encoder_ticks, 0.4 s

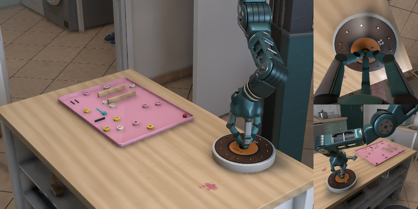R joints -82 42 37 -33 -101 -58, 200 459 55, 0 1 -100, -77 64 1, 10, tips 0 -14 153, 11 6 152, -11 6 152. Torso joints 761. Base. Camera 684 1746 860, -15 -88 -45, -98 18 -2
1110,2531,2472,1667,894,1388,10,0,-14,153,11,6,152,-11,6,152,761,0,0,2048

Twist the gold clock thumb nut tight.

1096,2436,2661,1600,959,1137,41,0,-26,152,29,17,153,-25,15,153,761,0,0,2048
